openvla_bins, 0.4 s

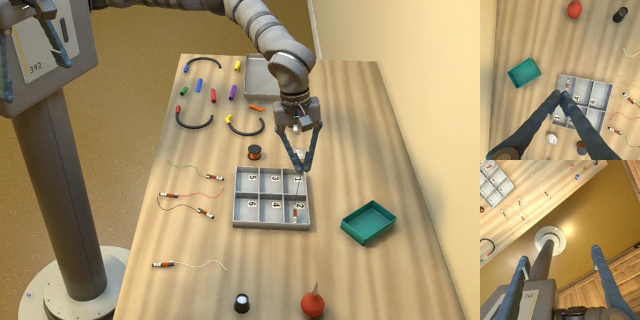R -371 -150 917, -3 76 65, -49 55 -67, 124. L 145 12 1169, 16 84 51, -99 11 12, 0. Camera 944, 3 -76 -64

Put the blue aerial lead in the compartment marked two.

128 128 128 128 128 128 255 126 138 153 128 128 128 0
